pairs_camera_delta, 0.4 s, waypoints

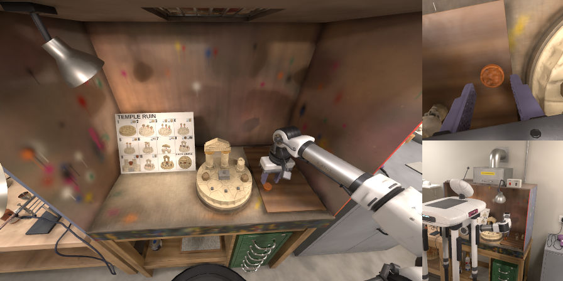R 246 167 592, 0 80 60, -99 7 -9, 46. Base. Head -2 36. Camera 1433, 0 -80 -59

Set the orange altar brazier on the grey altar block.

position x=+0 y=+31 z=+23 rotation rx=+0.2 ry=+0.2 rz=-0.1
